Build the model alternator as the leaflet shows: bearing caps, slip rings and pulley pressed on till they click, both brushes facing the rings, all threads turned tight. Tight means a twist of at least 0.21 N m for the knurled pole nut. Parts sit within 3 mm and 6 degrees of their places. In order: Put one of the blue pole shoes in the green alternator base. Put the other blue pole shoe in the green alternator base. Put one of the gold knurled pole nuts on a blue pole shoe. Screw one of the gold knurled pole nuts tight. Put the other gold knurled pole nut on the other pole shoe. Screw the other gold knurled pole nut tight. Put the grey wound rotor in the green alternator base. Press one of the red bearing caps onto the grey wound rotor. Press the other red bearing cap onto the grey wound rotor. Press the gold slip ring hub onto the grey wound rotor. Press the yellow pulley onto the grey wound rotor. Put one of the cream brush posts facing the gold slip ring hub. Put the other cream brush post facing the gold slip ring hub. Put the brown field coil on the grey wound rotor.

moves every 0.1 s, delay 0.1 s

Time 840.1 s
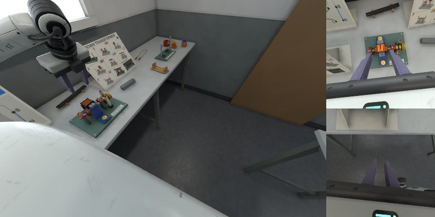C550 R608588246540587472441501419024e624523204 L404579342462590520545500589057e371537286 E525550

hold
hold
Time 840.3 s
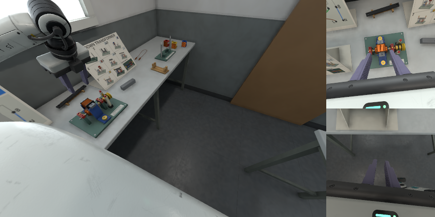C550 R608588246540587472441501419024e624523204 L404579342462590520545500589057e371537286 E525550

done
